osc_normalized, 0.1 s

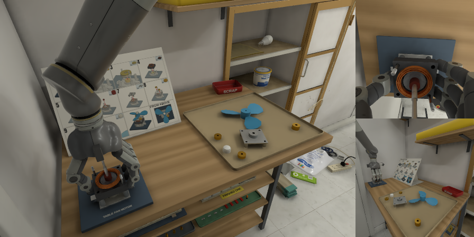R 543 491 64, 0 0 -100, 1 -100 0, 70, tips 0 -48 175, 30 45 178, 0 45 178, -30 45 178. Base. Camera 117 463 488, 78 -32 -55, -41 -91 -5

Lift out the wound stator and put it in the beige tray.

[0.000, 0.000, 0.019, 0.000, 0.000, 0.000, 0.28, 0.000, 0.000, 0.000, 0.000, 0.000, 0.000, 0.000, 0.000, 0.000, 0.000, 0.000, 0.000, 0.000, 0.000, 0.000]
